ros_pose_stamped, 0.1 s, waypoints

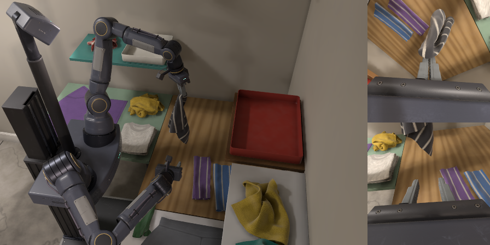R 448 41 920, 6 89 -45, 100 -6 1, 41. L 459 263 1161, 20 -1 -98, -66 74 -14, 3. Base. Camera 681 -927 2154, -13 70 -70, 99 16 -2
right_pose: {position: {x: 0.4484, y: 0.0414, z: 0.9196}, orientation: {x: -0.620, y: -0.586, z: -0.382, w: 0.357}}
right_gripper: {position: 0.0407}
left_pose: {position: {x: 0.4588, y: 0.2626, z: 1.1607}, orientation: {x: -0.360, y: 0.928, z: -0.041, w: 0.090}}
left_gripper: {position: 0.0026}
base: {forward: 0.0000, left: 0.0000, turn_left: 0.000}

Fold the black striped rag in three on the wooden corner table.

right_pose: {position: {x: 0.4486, y: 0.0411, z: 0.9199}, orientation: {x: -0.620, y: -0.586, z: -0.382, w: 0.357}}
left_pose: {position: {x: 0.4602, y: 0.2616, z: 1.1617}, orientation: {x: -0.355, y: 0.926, z: -0.015, w: 0.131}}
left_gripper: {position: 0.0042}
